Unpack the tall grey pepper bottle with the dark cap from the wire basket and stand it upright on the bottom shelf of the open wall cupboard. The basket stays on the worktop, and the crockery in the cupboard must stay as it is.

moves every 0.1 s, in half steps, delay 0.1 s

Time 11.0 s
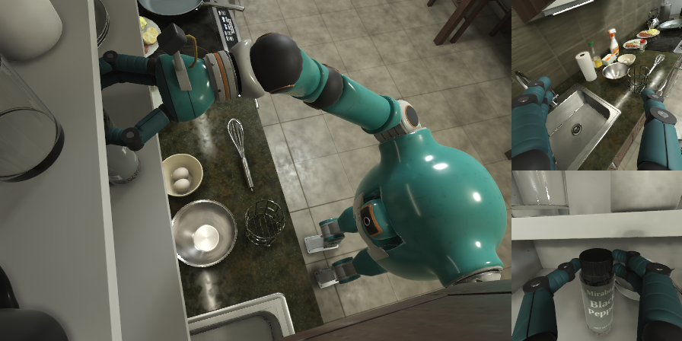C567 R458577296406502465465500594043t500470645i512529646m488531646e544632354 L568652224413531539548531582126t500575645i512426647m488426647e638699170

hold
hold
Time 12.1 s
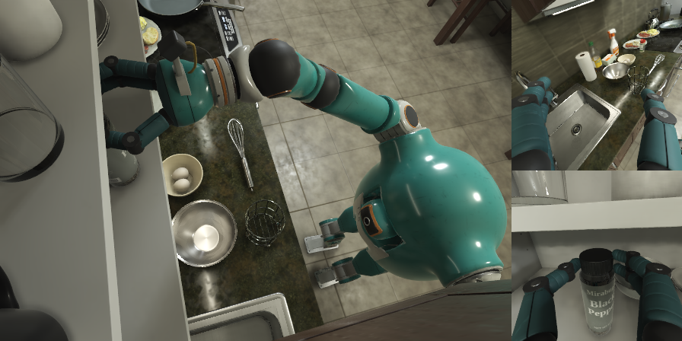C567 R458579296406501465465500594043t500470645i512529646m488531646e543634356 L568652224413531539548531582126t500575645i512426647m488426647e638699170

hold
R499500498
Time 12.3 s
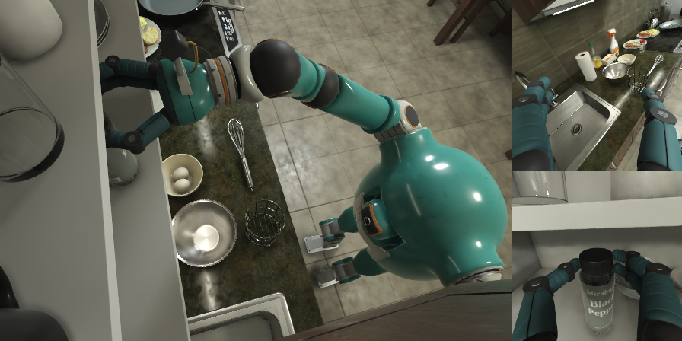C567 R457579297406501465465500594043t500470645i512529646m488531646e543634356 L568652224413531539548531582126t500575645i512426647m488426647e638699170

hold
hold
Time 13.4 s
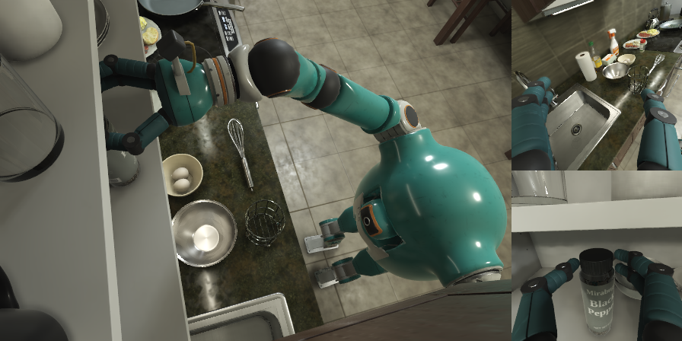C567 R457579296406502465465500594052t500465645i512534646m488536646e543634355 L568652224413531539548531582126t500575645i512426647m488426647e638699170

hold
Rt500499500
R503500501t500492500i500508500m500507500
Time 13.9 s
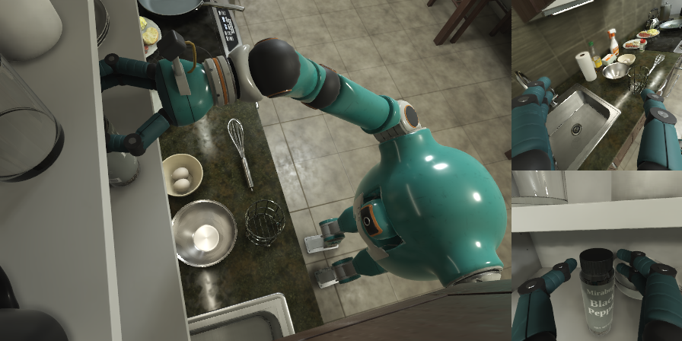C567 R458579296406502465465500594060t500461645i512538646m488538646e543634356 L568652224413531539548531582126t500575645i512426647m488426647e638699170

R531500511
R548500518
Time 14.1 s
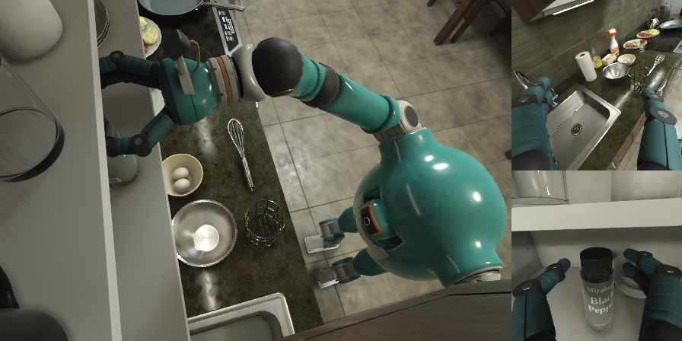C567 R459579297406502465465500594082t500450646i512549647m488549647e543634357 L568652224413531539548531582126t500575645i512426647m488426647e638699170

R564500523
R573500527
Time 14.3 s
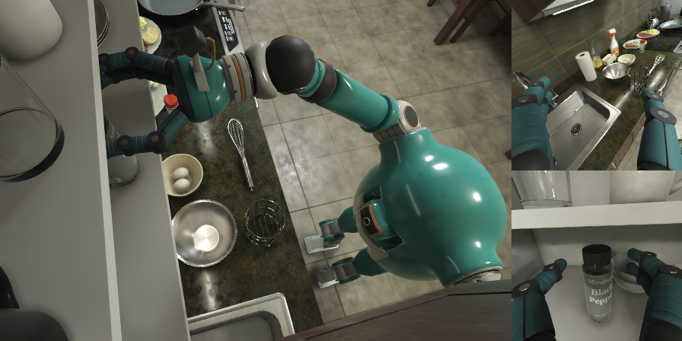C567 R464579299406501465465500594089t500446646i512552647m488552647e542635362 L568652224413531539548531582126t500575645i512426647m488426647e638699170

R581500530499500498500
R582500532
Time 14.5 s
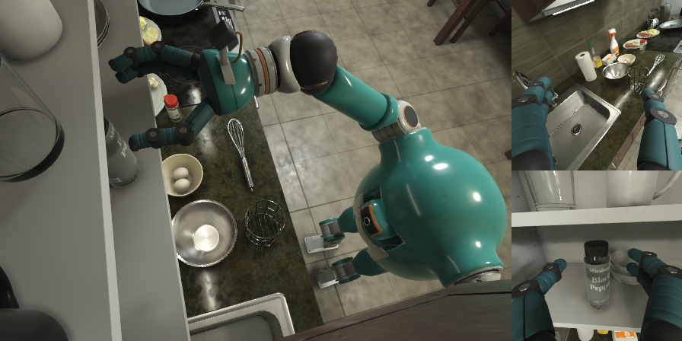C567 R472579302406501465465500594089t500446646i512553646m488553646e542636368 L568652224413531539548531582126t500575645i512426647m488426647e638699170

R576498528
R559498521
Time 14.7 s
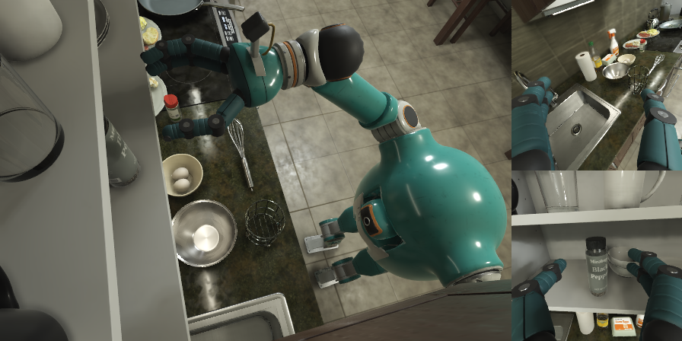C567 R482579305406501466466500594089t500446646i512553646m488553646e542635373 L568652224413531539548531582126t500575645i512426647m488426647e637699170

R539500514
R522500507
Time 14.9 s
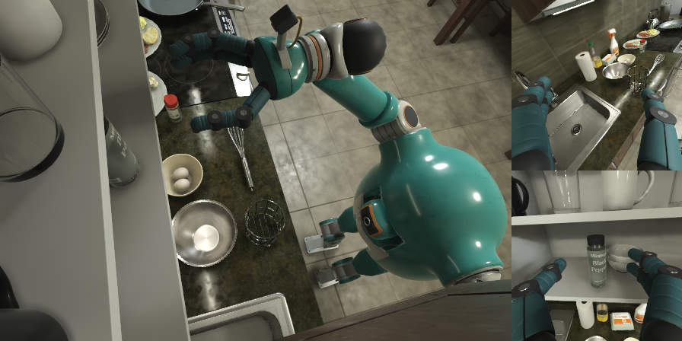C567 R489579308406501466466500594089t500446646i512553646m488553646e543635376 L568652224413531539548531582126t500575645i512426647m488426647e638699170

hold
hold
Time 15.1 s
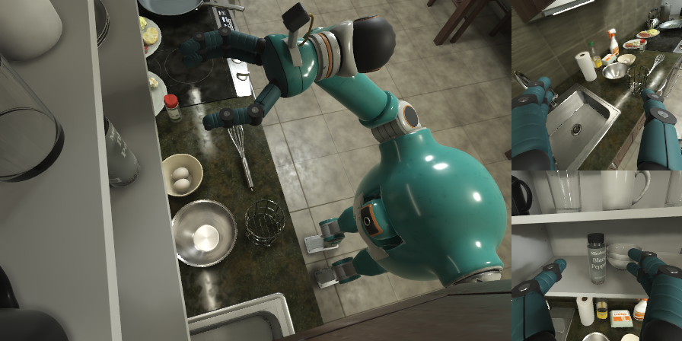C567 R491579309406502466466500594089t500446646i512553646m488553646e543635377 L568652224413531539548531582126t500575645i512426647m488426647e637699170

hold
hold
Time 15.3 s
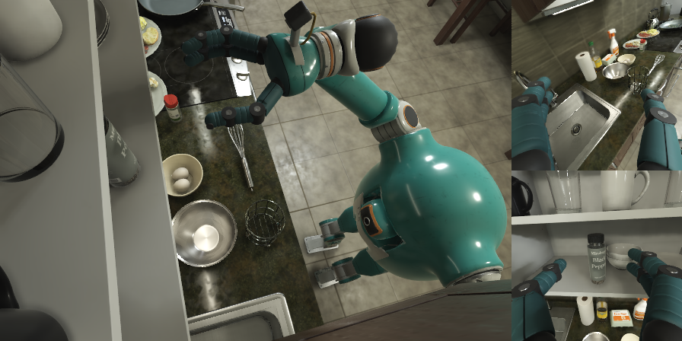C567 R491579309406502466466500594089t500446646i512553646m488553646e544634377 L568652224413531539548531582126t500575645i512426647m488426647e638699170

hold
hold
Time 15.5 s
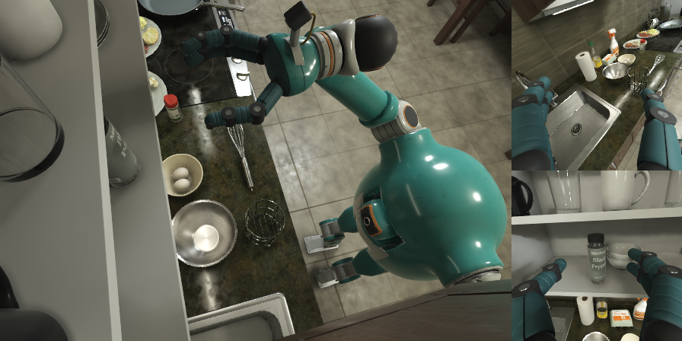C567 R491579309406502465465500594089t500446646i512553646m488553646e544634377 L568652224413531539548531582126t500575645i512426647m488426647e638699170

hold
hold
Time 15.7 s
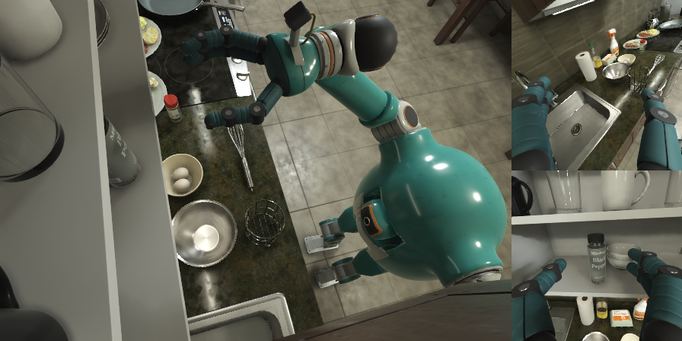C567 R491579309406502465465500594089t500446646i512553646m488553646e544634377 L568652224413531539548531582126t500575645i512426647m488426647e638699170

hold
hold
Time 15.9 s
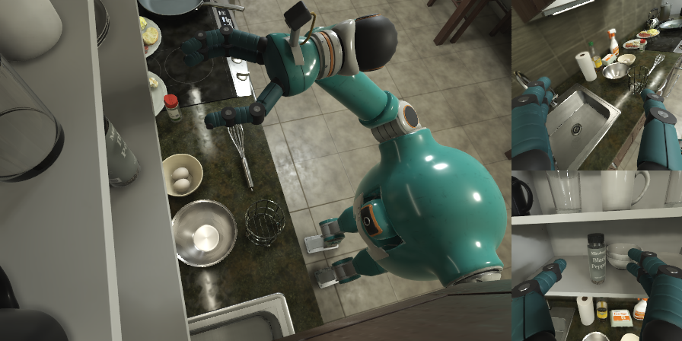C567 R491579309406502465465500594089t500446646i512553646m488553646e544634377 L568652224413531539548531582126t500575645i512426647m488426647e638699170

done
